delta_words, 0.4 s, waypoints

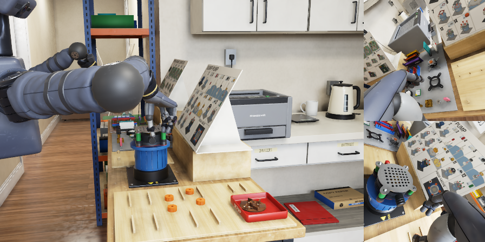R -71 247 1060, 2 100 1, 58 -3 81, 46, tips 15 16 125, 23 77 126, 6 77 126, -10 40 67, -21 39 60. L -320 205 1513, 0 100 0, -85 0 -53, 96, tips 15 12 123, 21 -106 124, 4 -106 125, -13 -107 122, -28 -104 102. Base. Camera 446, 0 20 98, 100 1 0

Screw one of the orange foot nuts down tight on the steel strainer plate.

R right 24 down 73 near 61 tipaway 1 ccw 27 close 3t500502500i500499500m500499500r500501499l499500500 L down 1 away 2 B500500500
